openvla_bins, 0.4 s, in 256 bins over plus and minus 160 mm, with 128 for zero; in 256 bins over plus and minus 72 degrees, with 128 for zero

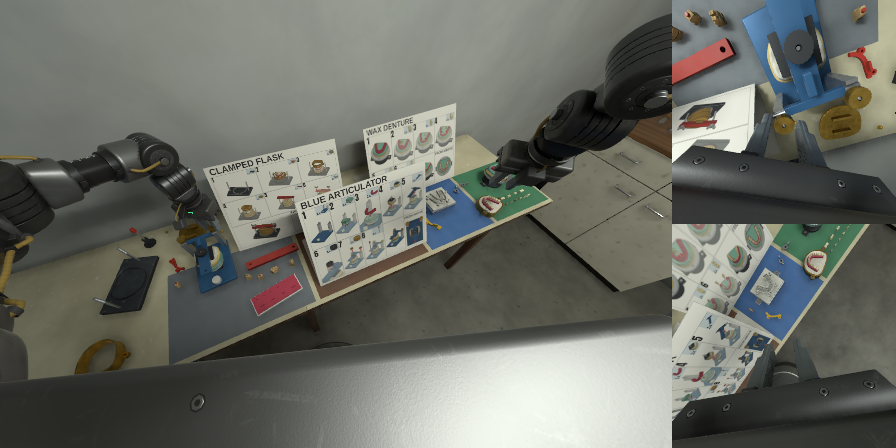R 395 -98 531, 11 26 96, 95 26 -18, 26. L -407 8 732, 0 57 82, -99 -13 8, 34. Base. Camera 724, 0 -56 -83

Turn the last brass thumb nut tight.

128 128 128 128 128 128 61 128 128 128 128 128 128 48 128 128 128
